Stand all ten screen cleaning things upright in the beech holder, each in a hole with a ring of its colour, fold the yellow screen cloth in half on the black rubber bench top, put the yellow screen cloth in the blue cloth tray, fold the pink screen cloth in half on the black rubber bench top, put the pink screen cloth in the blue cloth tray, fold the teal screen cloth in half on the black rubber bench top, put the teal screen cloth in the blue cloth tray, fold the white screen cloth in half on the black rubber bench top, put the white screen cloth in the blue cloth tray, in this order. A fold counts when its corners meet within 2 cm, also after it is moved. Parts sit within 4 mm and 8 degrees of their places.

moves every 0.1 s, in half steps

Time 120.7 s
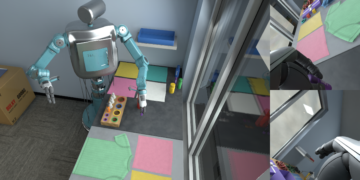C543 R377703440533567433530426440096t515488623i521606624m504606625e308722533 L511771484500600500479500598009t514466624i522443626m504440625e513728580

L414494481500488500500
L413496486500488500500
L411498495500486500500
L412498499500486500500t502487497m500505498
L409500503500486500500
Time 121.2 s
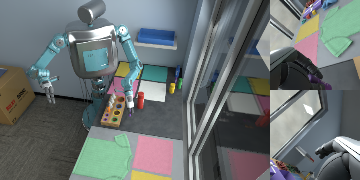C543 R377703440533567433530426440096t515488623i521606624m504606625e308722533 L486770480500600500466500594009t515466624i522443626m504441625e500732573

L412500503500486500500
L412500506500486500500
L411500509500486500500
L411502513500486500500
L416502517498484501500
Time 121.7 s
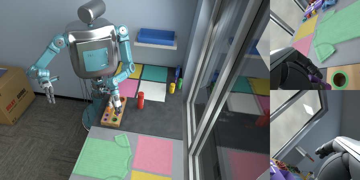C543 R377703440533567433530426440096t515488623i521606624m504606625e308722533 L463770481500600500454500589009t515466625i522443626m504441625e485735569

L423502520498484501500e455504493
L429502519500486500500e474494486
L441504516501490502500e484488482
L452506514501492502500e488490484
L464508511500494500500e491492489
